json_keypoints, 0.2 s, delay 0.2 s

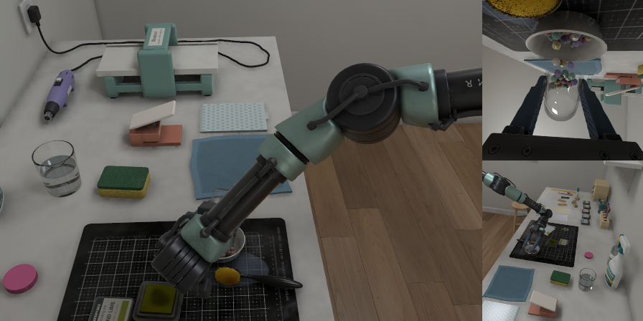R 519 182 70, 44 -76 -49, 87 50 1, 47. Camera 106 581 676, 52 -55 -65, -73 -68 -1
{"arm": {"points": [466.5, 272.9, 128.6, 489.8, 165.6, 69.7, 547.7, 198.8, 70.0]}}

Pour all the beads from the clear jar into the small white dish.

{"arm": {"points": [460.7, 279.7, 123.6, 488.1, 168.8, 74.8, 543.8, 201.3, 74.9]}}
